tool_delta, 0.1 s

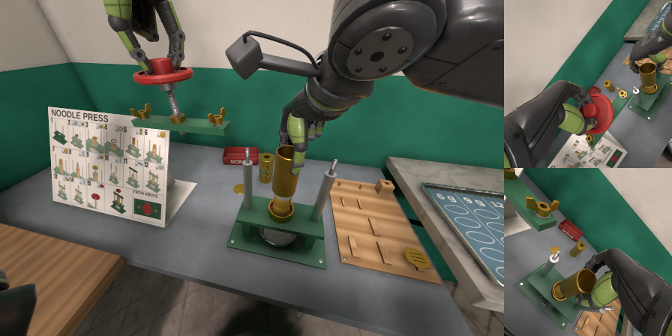R 74 188 275, -1 100 0, -3 0 100, 41, tips 15 11 124, 24 69 126, 7 66 126, -10 43 56, -22 42 51. L -146 39 316, 3 100 0, -62 2 -79, 22, tips 15 -29 124, 24 -69 124, 6 -64 125, -10 -43 56, -22 -42 51. Base. Head 10 38. Camera 1206, 0 62 79, 100 0 0

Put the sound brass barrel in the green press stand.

R500500511500500500485t502526496i498487497m500489496r500499500l500500500 L500500499500500500485t501478492i498509498m500512494r500500500l500500500 B500500500 E499500
